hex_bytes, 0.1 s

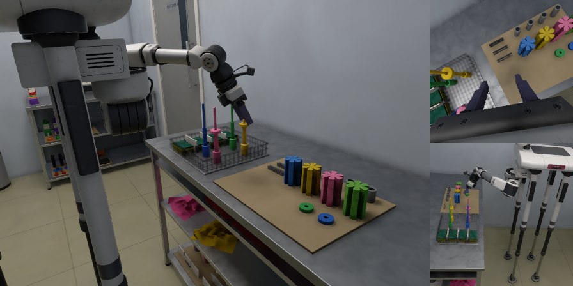R 88 253 945, 43 89 13, 28 0 -96, 58. Base. Camera 471, -2 33 94, 100 5 0

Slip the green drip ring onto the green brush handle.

7F68FB89480080080079F800800800
